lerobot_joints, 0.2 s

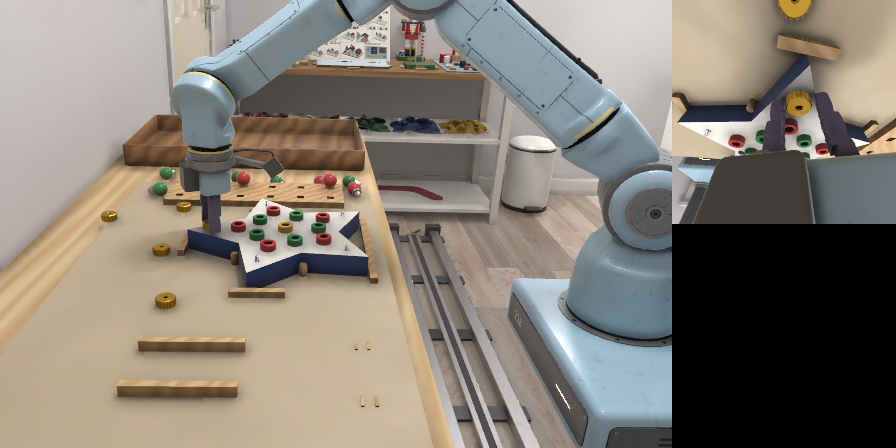R joints 20 46 14 82 -30 63 -44, 645 -119 824, 0 0 -100, 41 -91 0, 31. Torso joints 410. Base. Camera 497 737 1181, -4 -92 -38, -100 3 3
{"j1.pos": 19.5, "j2.pos": 45.8, "j3.pos": 13.8, "j4.pos": 81.9, "j5.pos": -29.5, "j6.pos": 62.9, "j7.pos": -43.5, "grip.pos": 44, "t1.pos": 409.6, "forward.pos": 0.0, "left.pos": 0.0, "turn_left.pos": 0.0}

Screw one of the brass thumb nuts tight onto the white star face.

{"j1.pos": 23.9, "j2.pos": 46.0, "j3.pos": 20.0, "j4.pos": 83.2, "j5.pos": -34.9, "j6.pos": 63.0, "j7.pos": -67.2, "grip.pos": 44, "t1.pos": 409.5, "forward.pos": 0.0, "left.pos": 0.0, "turn_left.pos": 0.0}
